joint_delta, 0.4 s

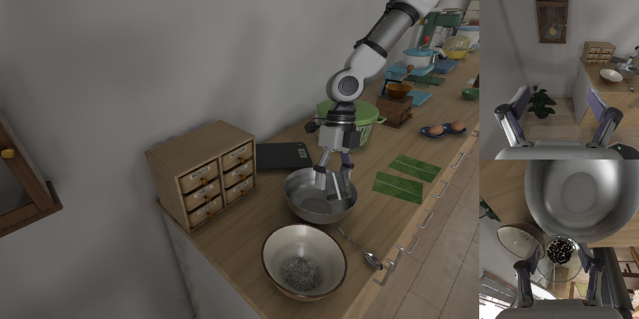R joints 143 43 109 -24 -34 52, 490 -383 145, 7 35 -93, -85 -47 -24, 67. L joints 154 54 109 61 -33 42, 596 338 334, 66 -71 -24, -73 -68 0, 96. Torso joints 717. Camera 665 86 535, 7 -82 -56, -100 -5 -6

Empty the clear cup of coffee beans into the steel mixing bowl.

R499499499499498501490 L501501501500501500500
